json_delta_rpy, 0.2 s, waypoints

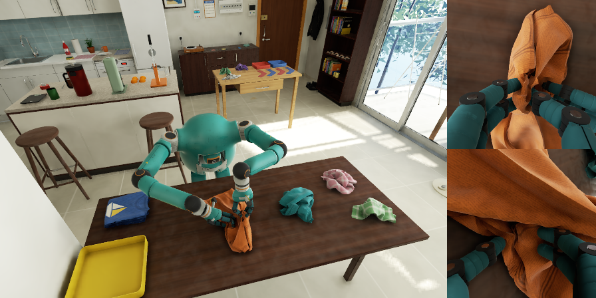R 592 3 33, 0 63 -78, 37 72 58, 38, tips 0 -28 146, 12 27 147, -12 27 147. L 618 73 116, 13 1 -99, 8 -100 0, 0, tips 0 10 146, 12 -7 148, -12 -5 147. Base. Camera 1272 -115 959, -81 14 -58, 20 98 -5

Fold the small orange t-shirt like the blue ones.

{"right": {"position": {"x": -0.2, "y": 3.4, "z": 0.3}, "rotation": {"roll": -0.1, "pitch": -0.2, "yaw": 0.1}, "grip": 0.25, "thumb": {"thumb_x": 0.0, "thumb_y": 6.0, "thumb_z": 0.0}, "index": {"index_x": 0.0, "index_y": -6.0, "index_z": 0.0}, "middle": {"middle_x": 0.0, "middle_y": -5.0, "middle_z": 0.0}}, "left": {"position": {"x": 0.4, "y": -0.3, "z": -0.5}, "thumb": {"thumb_x": 0.0, "thumb_y": -12.9, "thumb_z": -5.5}, "index": {"index_x": 0.0, "index_y": 11.9, "index_z": -5.0}, "middle": {"middle_x": 0.0, "middle_y": 8.8, "middle_z": -4.0}}, "base": {"forward": 0.1, "left": 0.1, "turn_left": 0.0}}
